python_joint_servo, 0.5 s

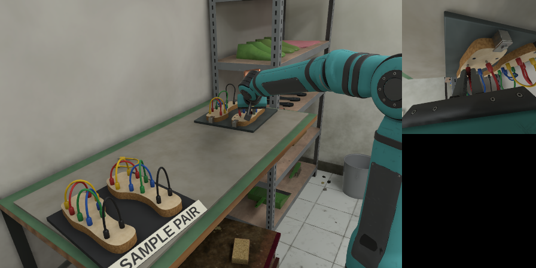R joints 30 -6 113 -37 37 53, 593 -402 69, 36 -63 -69, 87 50 0, 11. Camera 47 670 490, 56 -73 -39, -81 -58 -6
arm.servo_j([0.524, -0.108, 1.964, -0.651, 0.647, 0.922])
arm.gripper.move(0.011)

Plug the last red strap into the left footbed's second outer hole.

arm.servo_j([0.527, -0.102, 1.964, -0.646, 0.647, 0.917])
arm.gripper.move(0.009)
